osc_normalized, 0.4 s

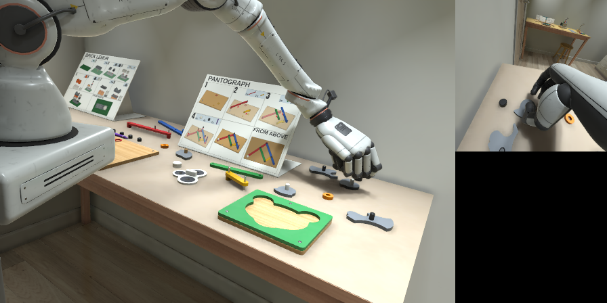R 535 -678 38, 27 -27 -92, -63 -77 5, 12, tips 24 43 155, 25 90 157, 9 61 105, -14 57 93, -30 55 85. Base. Camera -452 -454 369, 94 15 -30, 19 -98 9

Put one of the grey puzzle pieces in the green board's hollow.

[-0.001, -0.003, -0.054, 0.001, 0.002, -0.014, 0.83, 0.000, 0.000, 0.000, 0.000, 0.000, 0.000, 0.000, 0.000, 0.000, 0.000, 0.000, 0.000, 0.000, 0.000, 0.000, 0.000, 0.000, 0.000]
